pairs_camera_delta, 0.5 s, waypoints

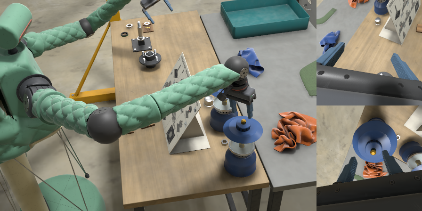R 322 26 1551, 23 75 62, -73 -29 62, 60. L 19 -475 2130, 58 82 0, -81 57 -9, 110. Camera 1388, -8 -75 -65

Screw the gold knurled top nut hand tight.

R: position x=-42 y=+14 z=-57 rotation rx=-2.9 ry=+11.6 rz=-13.1 | L: position x=+0 y=+0 z=+0 rotation rx=+0.0 ry=+0.0 rz=-0.1
